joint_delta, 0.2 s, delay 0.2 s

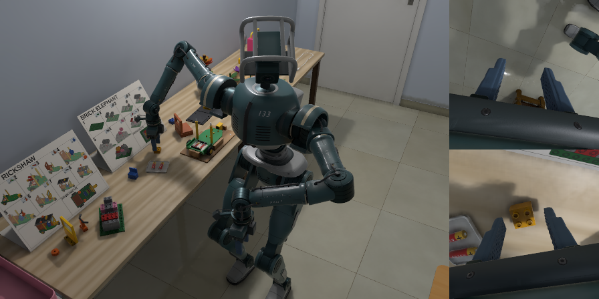R joints 52 121 -97 117 -90 45 -127, 148 -543 41, 1 0 -100, -85 -52 -1, 54. L joints 93 46 -104 104 89 -79 -16, 448 204 105, -1 2 -100, -96 -27 0, 50. Torso joints 379. Base. Camera 1216 755 1194, -63 -51 -59, -62 78 -2

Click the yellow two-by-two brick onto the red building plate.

R491473485491477483527500 L500500500500500500500500 B500500500
